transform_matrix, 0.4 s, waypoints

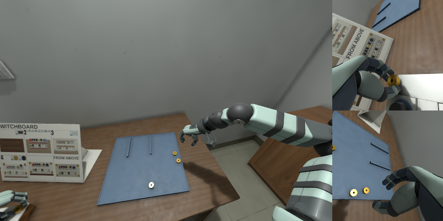R 448 -214 969, -1 0 -100, 70 71 0, 35, tips 13 15 104, 20 63 105, 5 63 105, -9 34 56. L 410 509 847, 0 -1 -100, -65 76 -1, 20, tips 13 -25 104, 21 -59 105, 5 -56 105, -9 -34 50. Base. Camera 141 -22 1410, 78 -21 -59, -26 -97 0
right matrix: -0.712 0.702 -0.010 0.448 0.702 0.712 0.003 -0.214 0.009 -0.005 -1.000 0.969; gripper: 0.035; thumb: 0.013 0.015 0.104; index: 0.020 0.063 0.105; middle: 0.005 0.063 0.105; ring: -0.009 0.034 0.056
left matrix: -0.764 -0.646 -0.001 0.410 -0.646 0.764 -0.009 0.509 0.007 -0.006 -1.000 0.847; gripper: 0.020; thumb: 0.013 -0.025 0.104; index: 0.021 -0.059 0.105; middle: 0.005 -0.056 0.105; ring: -0.009 -0.034 0.050
base: 0.000 0.000 0.000

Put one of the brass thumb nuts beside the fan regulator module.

right matrix: -0.712 0.702 -0.008 0.445 0.702 0.712 0.005 -0.214 0.009 -0.002 -1.000 0.971; index: 0.020 0.063 0.106; middle: 0.005 0.063 0.106; ring: -0.009 0.034 0.055
left matrix: -0.083 -0.997 -0.005 0.408 -0.996 0.083 -0.013 0.507 0.013 0.004 -1.000 0.845; gripper: 0.028; thumb: 0.013 -0.021 0.104; index: 0.020 -0.063 0.105; middle: 0.005 -0.061 0.104
